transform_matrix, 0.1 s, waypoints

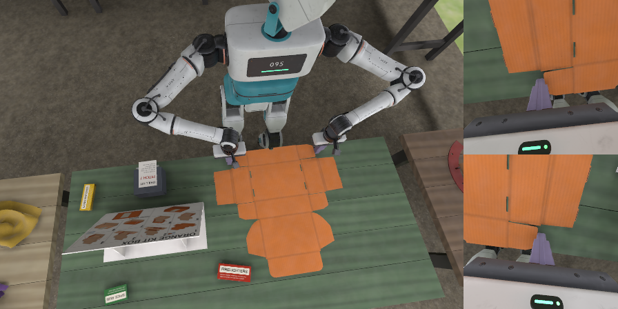R 359 -190 14, 0 0 -100, 2 -100 0, 0. L 350 229 14, 0 0 -100, 2 -100 0, 0. Base. Camera 713 -232 1053, -35 5 -94, 11 99 1
right matrix: 1.000 0.024 -0.002 0.359 0.024 -1.000 -0.002 -0.190 -0.002 0.002 -1.000 0.014; gripper: 0.000
left matrix: 1.000 0.023 -0.002 0.350 0.023 -1.000 0.000 0.229 -0.002 -0.001 -1.000 0.014; gripper: 0.000
base: 0.000 0.000 0.000

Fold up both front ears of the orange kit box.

right matrix: 1.000 0.000 0.000 0.358 0.000 -1.000 0.000 -0.158 0.000 0.000 -1.000 0.057
left matrix: 1.000 0.021 0.000 0.351 0.021 -1.000 0.003 0.198 0.000 -0.003 -1.000 0.056
